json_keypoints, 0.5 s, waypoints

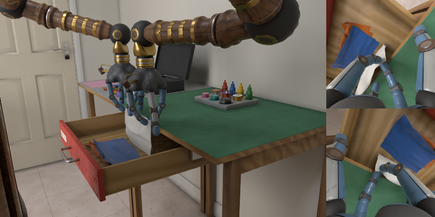R 436 210 848, 0 0 -100, 37 93 0, 195, tips 0 -116 177, 9 0 177, 0 136 163, -10 0 178. L 467 417 848, -1 -1 -100, 37 93 -1, 195, tips 0 117 177, 9 0 178, 0 -138 162, -10 0 177. Base. Camera -70 -560 1134, 58 78 -26, 80 -60 -3
{"right": {"points": [436.5, 210.4, 968.0, 396.2, 110.4, 848.2, 476.5, 310.3, 847.9], "thumb": [0.0, -116.5, 177.4], "index": [9.4, -0.3, 177.5], "middle": [0.2, 136.0, 163.4], "ring": [-9.7, 0.3, 178.0]}, "left": {"points": [467.6, 417.4, 967.6, 506.9, 516.6, 846.7, 427.0, 316.6, 848.4], "thumb": [0.0, 116.8, 177.1], "index": [9.2, 0.0, 177.6], "middle": [-0.1, -138.2, 161.5], "ring": [-9.8, -0.3, 177.4]}, "base": [0.0, 0.0, 0.000]}

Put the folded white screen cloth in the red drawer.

{"right": {"points": [414.5, 213.7, 947.3, 374.3, 113.8, 827.3, 454.5, 313.7, 827.3], "thumb": [0.0, -117.2, 177.6], "index": [3.7, -0.3, 174.3], "middle": [0.2, 135.7, 163.3], "ring": [-3.7, 0.1, 174.3]}, "left": {"points": [445.5, 420.2, 947.1, 484.7, 519.7, 826.4, 404.9, 319.6, 827.8], "thumb": [0.0, 116.6, 177.2], "index": [3.3, 0.0, 174.5], "middle": [-0.1, -139.0, 160.9], "ring": [-2.7, -0.2, 173.5]}, "base": [0.0, 0.1, 0.000]}
